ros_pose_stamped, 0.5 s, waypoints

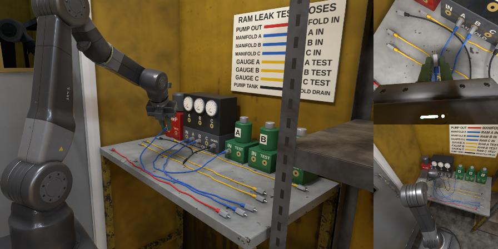R 563 195 114, 42 32 -85, 60 -80 0, 15. Base. Camera -31 -711 376, 59 77 -23, 79 -61 0
pose: {position: {x: 0.5634, y: 0.1955, z: 0.1137}, orientation: {x: -0.911, y: -0.307, z: -0.260, w: 0.088}}
gripper: {position: 0.0146}
base: {forward: 0.0000, left: 0.0000, turn_left: 0.000}

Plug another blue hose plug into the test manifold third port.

pose: {position: {x: 0.6403, y: 0.1209, z: 0.0706}, orientation: {x: -0.957, y: -0.090, z: -0.273, w: 0.024}}
gripper: {position: 0.0000}
